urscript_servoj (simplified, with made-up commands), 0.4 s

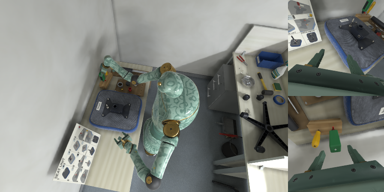R joints 55 1 28 70 24 -112 17, 633 -398 240, 42 -5 -91, 14 99 1, 72. L joints 79 71 -114 124 26 -19 -128, 420 208 186, 52 -56 -64, -74 -67 -1, 72. Torso joints 394. Base. Camera 263 524 1517, -3 -47 -88, -100 -2 4
right: servoj([0.9563, 0.0239, 0.4873, 1.2213, 0.4114, -1.9624, 0.3038])
right: rq_move(89)
left: servoj([1.3863, 1.2448, -1.9924, 2.1599, 0.4548, -0.3246, -2.2313])
left: rq_move(88)
set_torso([0.394])
set_base([0.000, 0.000, 0.0000])

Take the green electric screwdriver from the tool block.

right: servoj([0.9823, 0.0431, 0.4676, 1.1596, 0.3917, -1.9245, 0.3127])
